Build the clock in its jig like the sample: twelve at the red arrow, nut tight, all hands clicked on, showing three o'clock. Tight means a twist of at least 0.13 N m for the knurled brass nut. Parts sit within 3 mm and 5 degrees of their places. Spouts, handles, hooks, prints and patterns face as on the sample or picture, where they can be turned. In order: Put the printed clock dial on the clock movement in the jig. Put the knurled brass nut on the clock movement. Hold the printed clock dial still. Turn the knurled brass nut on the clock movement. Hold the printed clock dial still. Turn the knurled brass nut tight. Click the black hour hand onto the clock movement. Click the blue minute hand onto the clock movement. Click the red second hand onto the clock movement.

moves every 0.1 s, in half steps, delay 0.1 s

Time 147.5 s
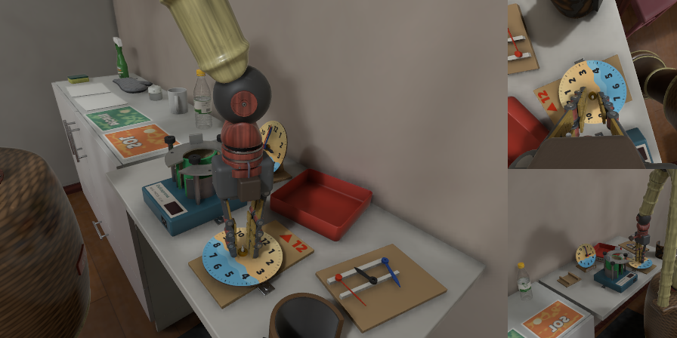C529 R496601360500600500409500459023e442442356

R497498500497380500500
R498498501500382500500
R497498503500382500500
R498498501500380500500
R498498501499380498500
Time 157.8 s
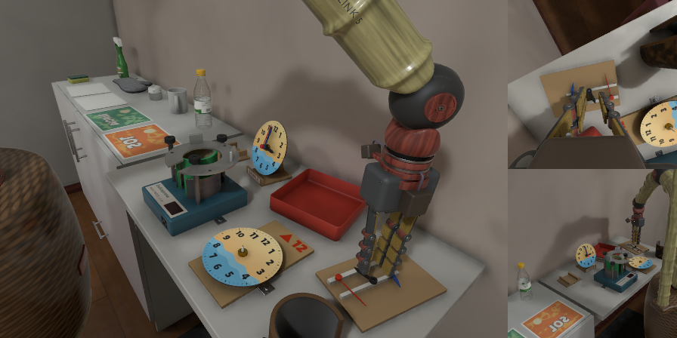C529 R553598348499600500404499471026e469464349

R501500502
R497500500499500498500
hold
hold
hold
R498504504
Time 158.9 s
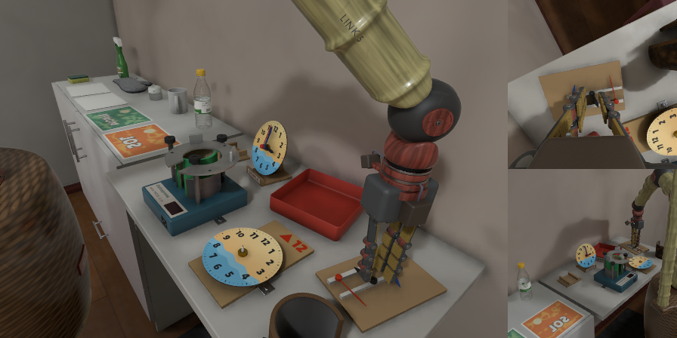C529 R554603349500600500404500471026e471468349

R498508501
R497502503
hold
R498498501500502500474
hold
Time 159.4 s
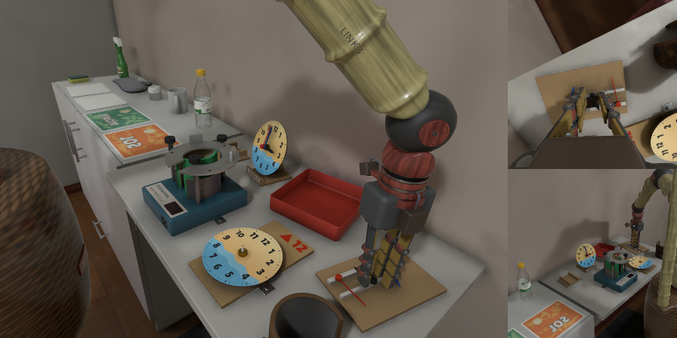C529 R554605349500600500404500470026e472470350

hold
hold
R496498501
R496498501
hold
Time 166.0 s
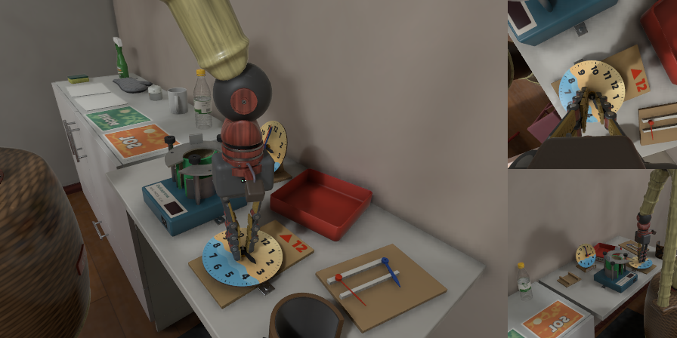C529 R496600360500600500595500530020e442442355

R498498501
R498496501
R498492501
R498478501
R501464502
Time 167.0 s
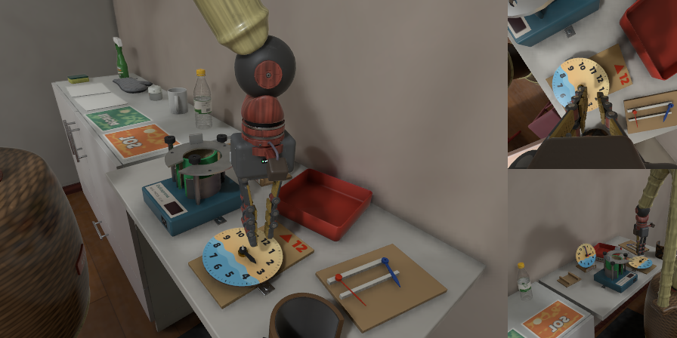C529 R507591360500600500596500527020e442440355

R618504504500518500504
R615504504500518500500
R613506505499518498500
R615510504500518497500
R613512505500518497500
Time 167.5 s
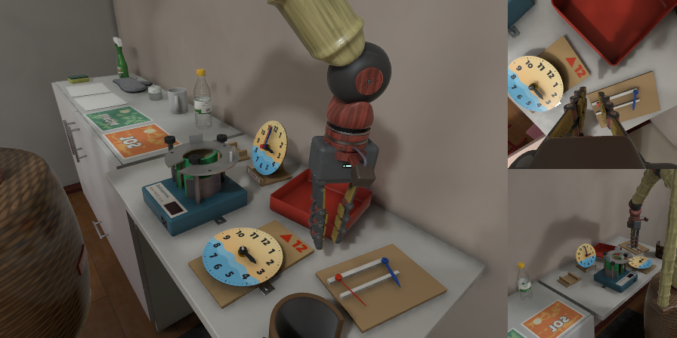C529 R537593360498600500599502511024e460454355

R602514504500514497500
R586512504500508497500
R558512504500504497500
R533510502
R510508502
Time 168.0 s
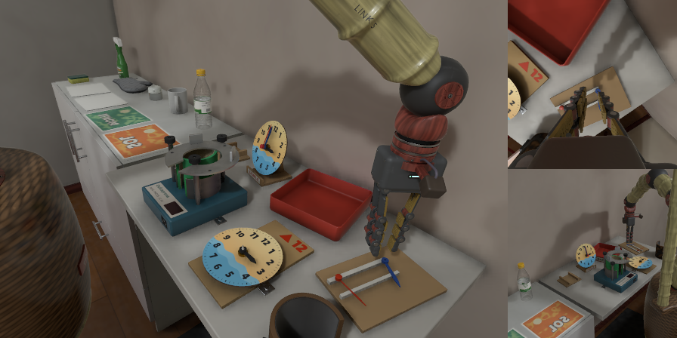C529 R562597361498600500600502501024e474471356

R501504502
hold
R498498501
hold
hold
R498508501
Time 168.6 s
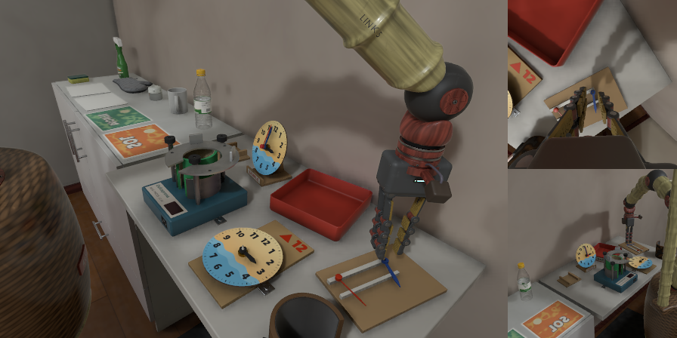C529 R563599361499600500600501501024e475473356

R500518500499502498500
R500526500
R500526503
R497520503
hold
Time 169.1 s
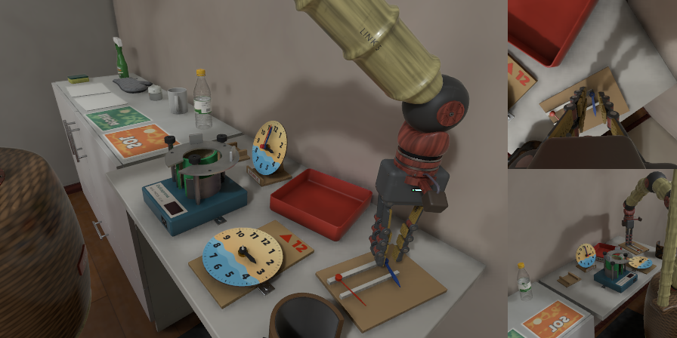C529 R564604361500600500600500500024e476476356

R497498500
hold
R498498501500500500476
R498498501
hold
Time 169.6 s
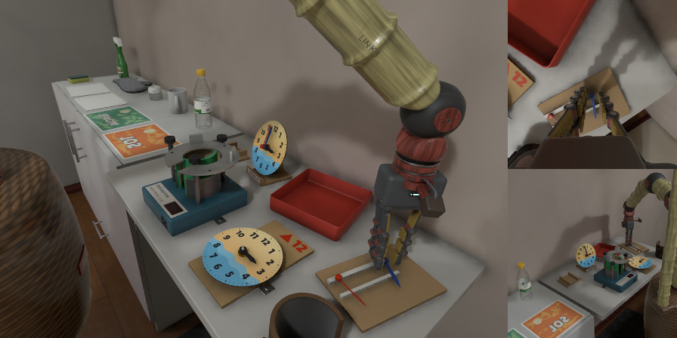C529 R564605361500600500600500500024e477477356

hold
hold
hold
hold
hold
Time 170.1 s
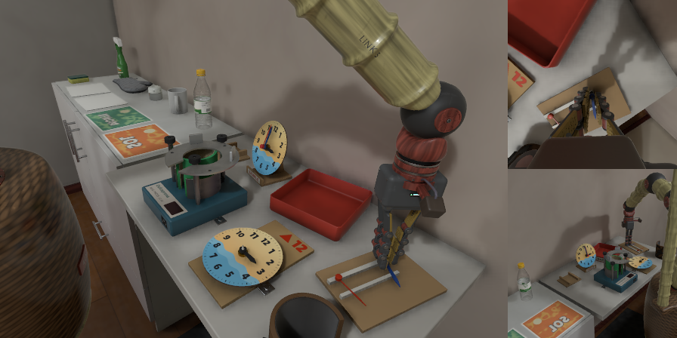C529 R564605361500600500600500500011e477477356

hold
hold
hold
hold
R497494503
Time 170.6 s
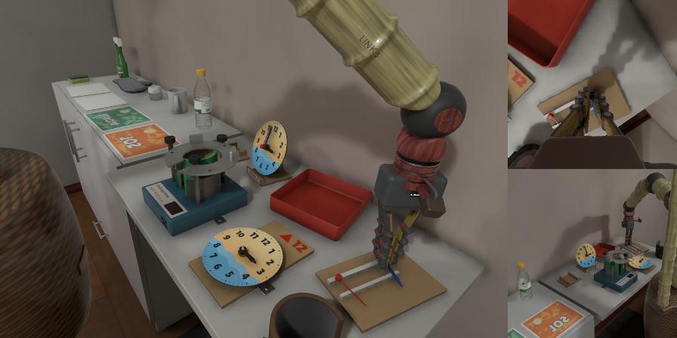C529 R564605361500600500600500500009e477477356

R496488501
R493476501500502500500
R486462502500510500500
R463458502500534500500
R439464501500562500500
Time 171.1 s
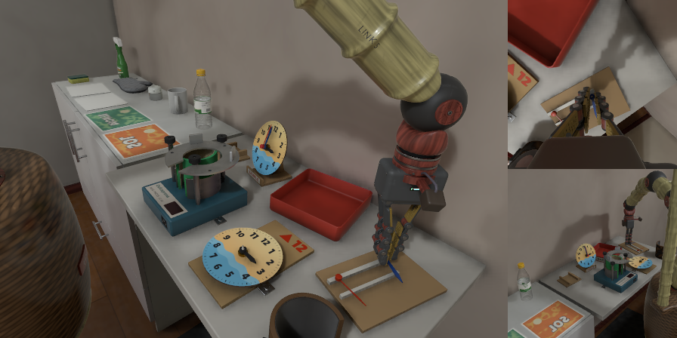C529 R563601361500600500600500497009e475473356

R433474501500586500500
R440480500501596502500
R450486500501600502500
R452490498501602502500
R453488500501602502500
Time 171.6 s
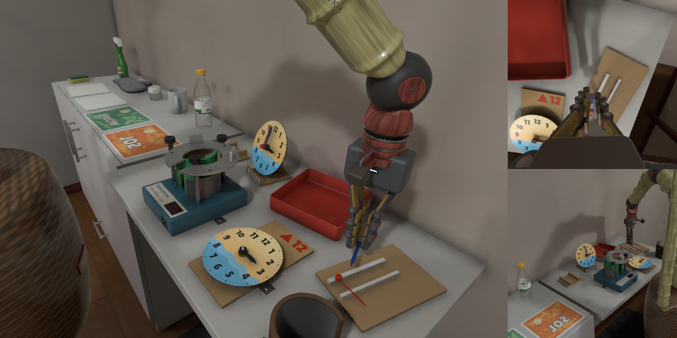C529 R549595361501600500574500433009e466461356

R450488502501602502500
R450486502500602500500
R452486501498602501500
R450488500501602502500
R453490500501602502500
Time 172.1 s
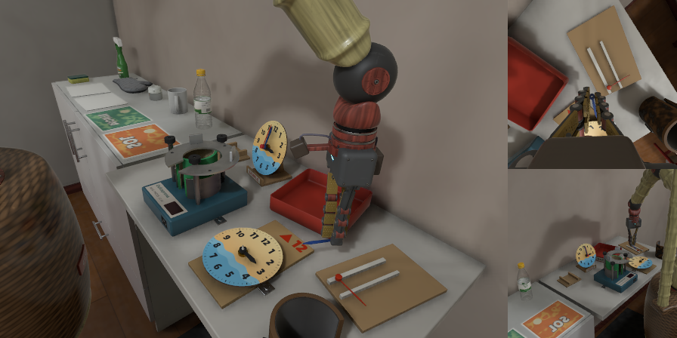C529 R537593361501600500493500400009e459453356

R450490500501602502500
R452490501500602500500
R449490501500602500500
R450490500501602502500
R450490500501602502500
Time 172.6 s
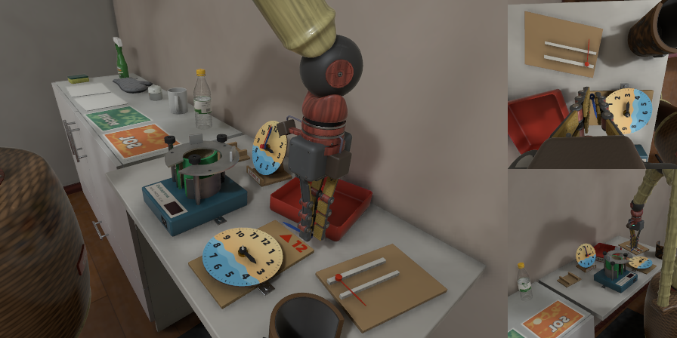C529 R525591361501600500418500443009e451446356

R452492501501602502500
R452492501498602501500
R452492501498602501500
R449492501500602500500
R446492501500600500500
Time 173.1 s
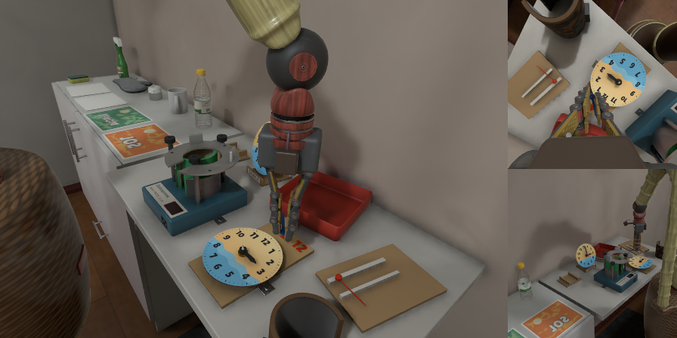C529 R513589361500600500404500529009e444441355

R439492501500594500500
R433494501500580500500
R443500500500552500500
R462502501501526502500
R481504503
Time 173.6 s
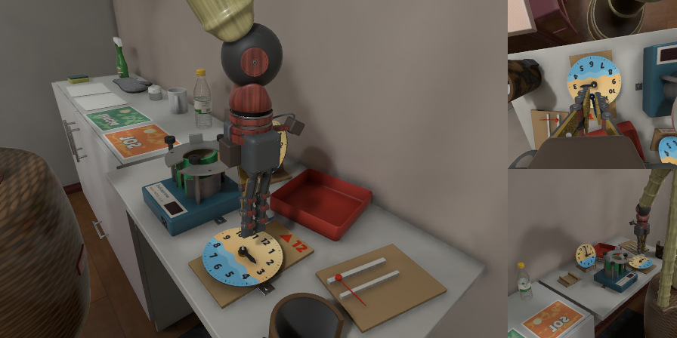C529 R498588361501600500448501585009e435436355

R493504501
hold
R497500500499502498500
R496498501
hold
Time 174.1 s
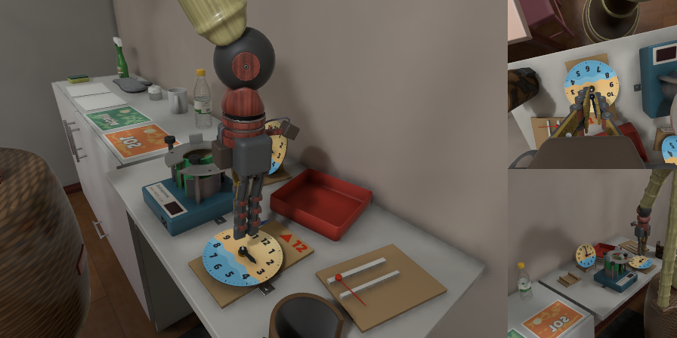C529 R496589361500600500451500587009e435436355

R497498503
R497510500
R497522500
R496528498
R498526501
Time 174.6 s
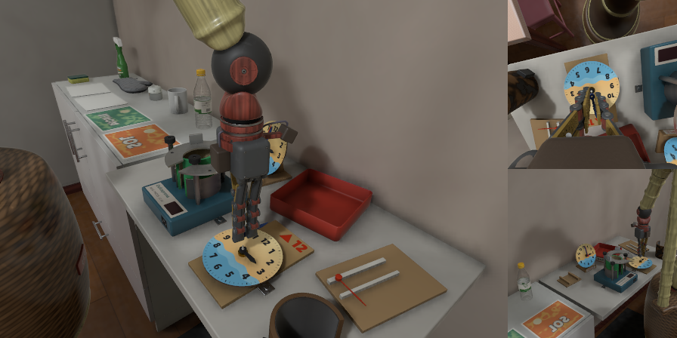C529 R496592360500600500452500588009e436437355

R498520501
R498516501
R498510501
R497508503
R497504503
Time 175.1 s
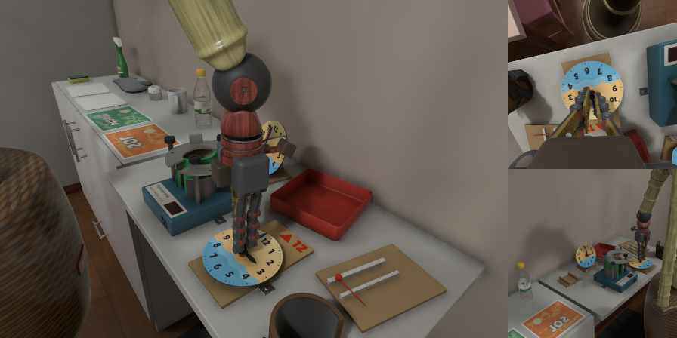C529 R496597360500600500452500588009e440440356

hold
hold
hold
R497506500
R497514500
R496520501
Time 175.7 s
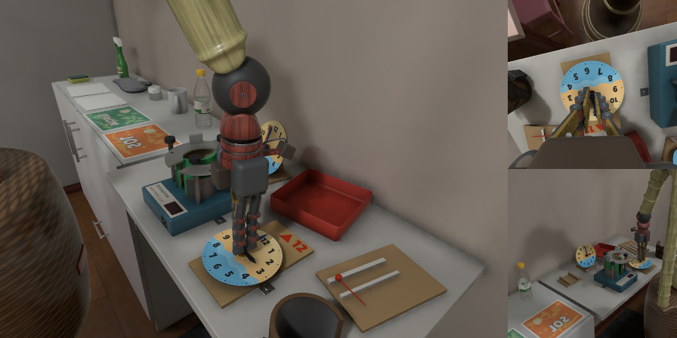C529 R496598360500600500452500588009e440441356

R494526499
R494526499
hold
hold
R496514501
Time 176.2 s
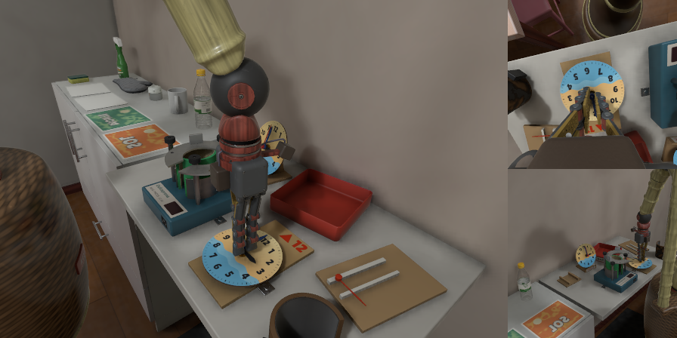C529 R496599360501600500452501588009e441441355

R496504501500502503511
R496502501
hold
R497502503
R497500503
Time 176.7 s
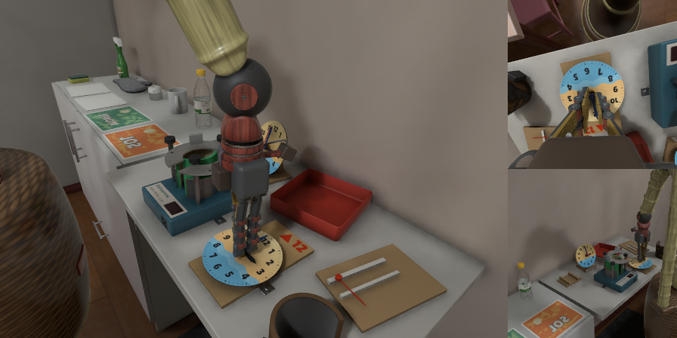C529 R496599360500600500452500588016e441441355

hold
hold
R496494501
R498490501
R500476500500498500500
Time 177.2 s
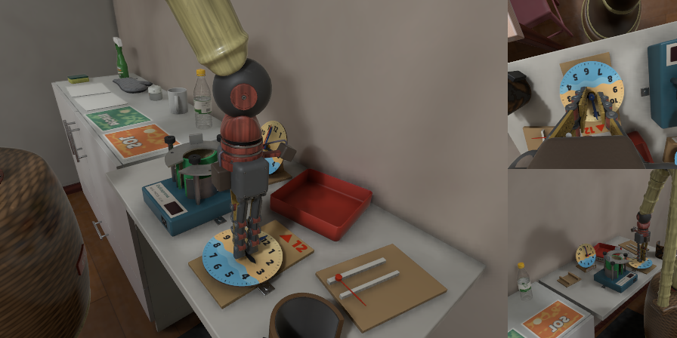C529 R496599360500600500452500588020e441441356

R507466499500494500500
R533468493500472500500
R564480486500446500500
R580494480500422500500
R580502480500408500503
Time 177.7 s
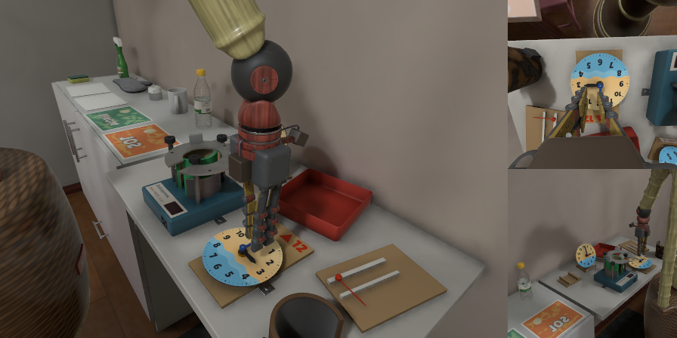C529 R505593358499600500431500573020e441440354

R577506483500400500500
R574506483500398500500
R573506481502398499500
R573508481502400499500
R573510481500408497500
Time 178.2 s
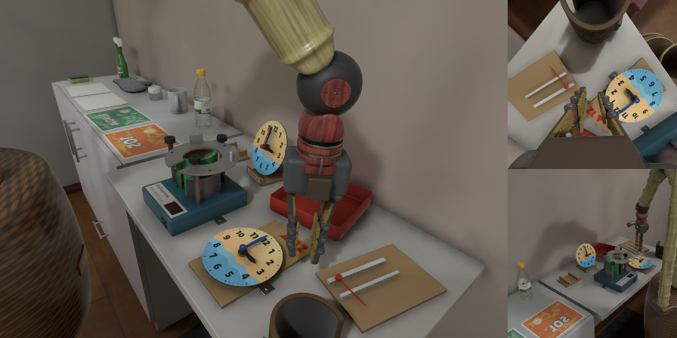C529 R525595353498600501400498494023e453448352

R570512484499422498500
R552510488499450498500
R533510493499476498500
R513506497500492497500
R503502500
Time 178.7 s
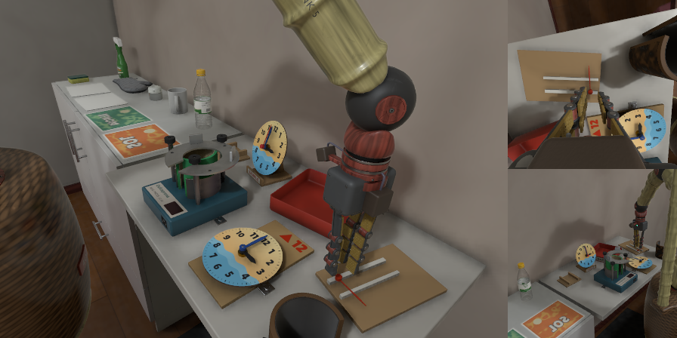C529 R539599349498600500414498449023e463457350

R498500501
hold
hold
hold
R497506503499500498500
R495516504
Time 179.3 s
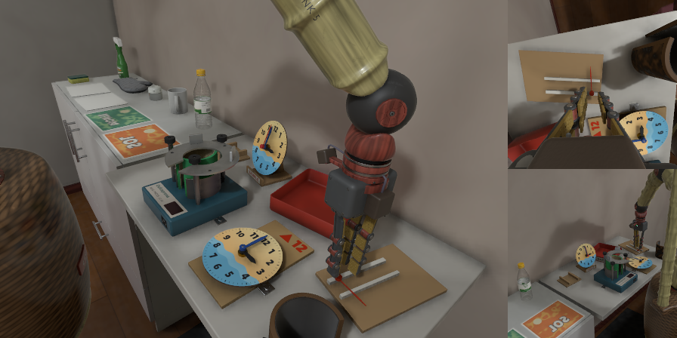C529 R539599349499600500414499448023e463458349

R495526504499498498500
R497526503
R498518501
R498508501
R498500501
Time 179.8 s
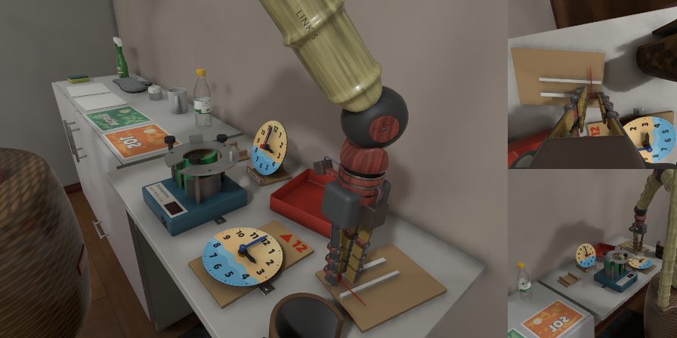C529 R539605350499600499415499447023e465461350

hold
R497498503500500500477
hold
hold
hold
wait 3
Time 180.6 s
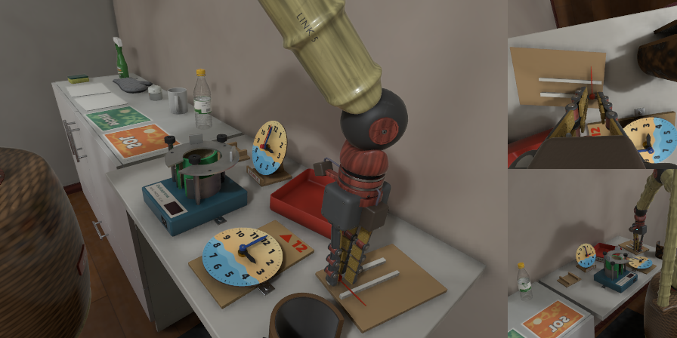C529 R539605350499600500415499447017e465462350

hold
hold
hold
hold
hold
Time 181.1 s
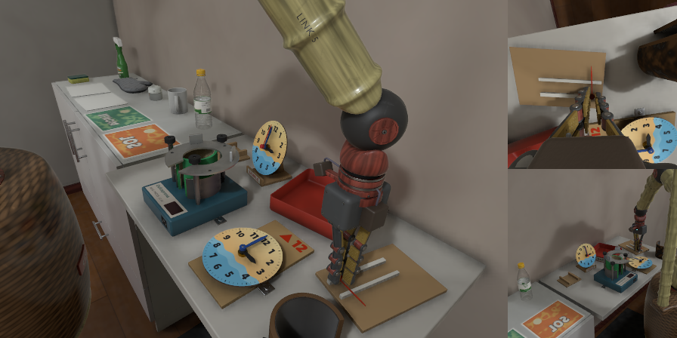C529 R539605350499600500415499447009e465462350

hold
hold
R497494500
R496490501
R491476502500498497500
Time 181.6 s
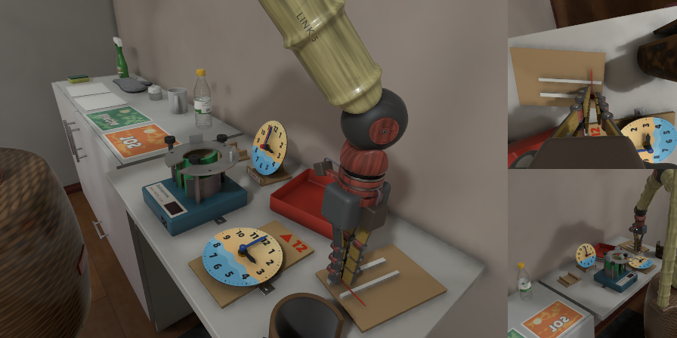C529 R539605350499600500415499447009e465461350

R484462506499492498500
R459456510500466500500
R436460517498436501500
R422466518500412500500
R423468517500402500500
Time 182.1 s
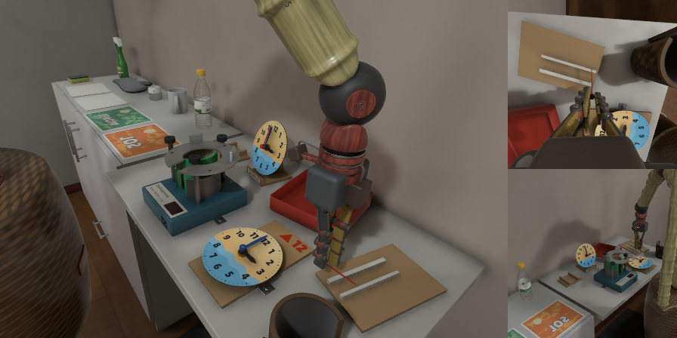C529 R530597352501600499435500424009e458453351

R423474517498398501500
R424478519498396501500
R424478519498396501500
R423478517498396501500
R423480517498404501500
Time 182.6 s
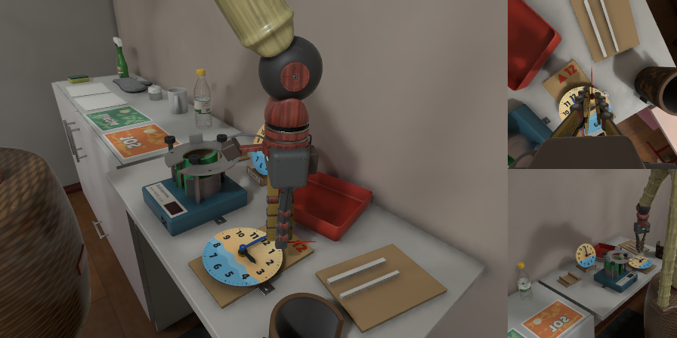C529 R511591356501600500519499402009e444442353

R424484519498418501500
R440490516500448503500
R459496510500474503500
R478502505
R491502502500498500500
